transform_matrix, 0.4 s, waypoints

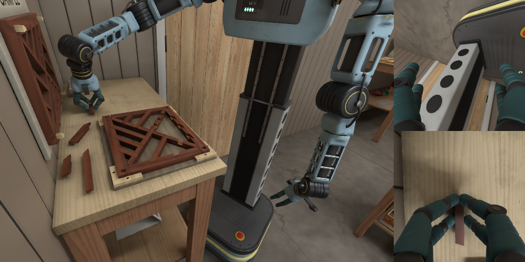R 452 -480 900, -16 -34 -93, -90 43 0, 0, tips 19 -7 132, 19 7 132, -19 14 131, -19 -14 131. L 26 232 562, -51 -32 -80, 84 -37 -39, 112, tips 19 66 131, 19 -66 131, -19 -66 131, -19 66 131. Base. Camera 760 237 1220, -70 -49 -52, -60 80 6
right matrix: -0.395 -0.905 -0.159 0.452 -0.838 0.426 -0.340 -0.480 0.375 -0.001 -0.927 0.900; gripper: 0.000; thumb: 0.019 -0.007 0.132; index: 0.019 0.007 0.132; middle: -0.019 0.014 0.131; ring: -0.019 -0.014 0.131
left matrix: 0.172 0.844 -0.508 0.026 0.874 -0.369 -0.316 0.232 -0.454 -0.390 -0.801 0.562; gripper: 0.112; thumb: 0.019 0.066 0.131; index: 0.019 -0.066 0.131; middle: -0.019 -0.066 0.131; ring: -0.019 0.066 0.131
base: 0.000 0.000 0.000

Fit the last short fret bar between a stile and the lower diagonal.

right matrix: -0.396 -0.904 -0.159 0.452 -0.838 0.427 -0.340 -0.480 0.376 -0.001 -0.927 0.926; thumb: 0.019 -0.006 0.130; index: 0.019 0.002 0.129; middle: -0.019 0.009 0.130; ring: -0.019 -0.008 0.129
left matrix: 0.172 0.844 -0.508 0.026 0.874 -0.369 -0.317 0.232 -0.455 -0.390 -0.801 0.562
